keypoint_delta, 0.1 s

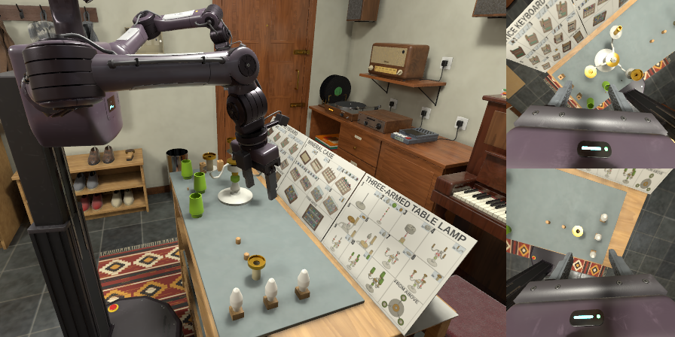R 23 343 650, 16 98 14, 66 0 -75, 68. L -95 223 1363, 19 98 -8, -39 0 -92, 70. Base. Camera 714, 1 41 91, 100 -1 0

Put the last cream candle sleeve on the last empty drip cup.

R501501499499499499499500499 L501500498500500501500500501 B512445501
